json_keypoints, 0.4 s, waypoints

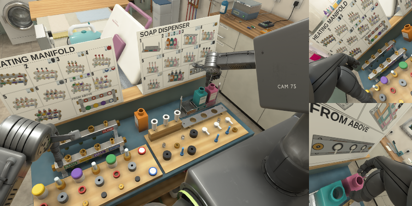R 616 -378 166, 1 0 -100, 54 -84 1, 45, tips 12 11 105, 20 68 105, 6 68 106, -8 34 55, -18 33 49. L 400 346 333, 0 0 -100, -100 0 0, 81, tips 13 10 103, 18 -89 104, 3 -90 105, -11 -90 102, -24 -88 86. Base. Camera 17 250 794, 64 -33 -69, -45 -89 1
{"right": {"points": [614.2, -378.1, 285.9, 598.3, -350.8, 165.7, 633.4, -405.0, 166.1], "thumb": [12.2, 10.6, 104.6], "index": [19.9, 67.7, 105.4], "middle": [5.5, 68.0, 105.6], "ring": [-8.4, 33.9, 55.5], "little": [-18.2, 33.1, 49.1]}, "left": {"points": [400.2, 346.3, 452.5, 349.8, 346.4, 332.6, 450.4, 346.4, 332.4], "thumb": [12.6, 10.4, 103.3], "index": [17.7, -89.0, 104.3], "middle": [3.3, -89.5, 105.2], "ring": [-10.5, -90.1, 102.1], "little": [-23.6, -87.9, 85.7]}, "base": [0.0, 0.0, 0.000]}

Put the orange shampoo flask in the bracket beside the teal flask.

{"right": {"points": [616.6, -221.9, 282.4, 597.8, -196.2, 162.3, 635.8, -248.4, 162.5], "thumb": [12.3, 10.5, 104.6], "index": [19.9, 67.1, 105.4], "middle": [5.6, 68.1, 105.7], "ring": [-8.3, 33.9, 55.7], "little": [-18.2, 33.1, 50.1]}, "left": {"points": [400.9, 347.4, 451.9, 350.5, 347.4, 332.0, 451.1, 347.4, 331.9]}, "base": [-0.1, -0.1, 0.000]}
